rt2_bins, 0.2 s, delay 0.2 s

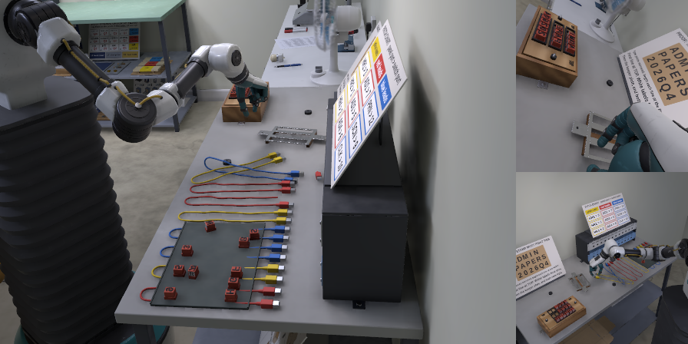R 474 -430 964, 0 0 -100, 99 11 0, 13, tips 15 27 124, 15 67 125, 7 43 74, -10 40 66, -21 39 59. Base. Camera -578 -1501 1570, 62 62 -48, 68 -73 -7

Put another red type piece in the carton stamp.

0 128 128 128 128 128 128 220 128 128 128 128 128 128 128 128 128 128 128 128 128 128 128 114 116 104
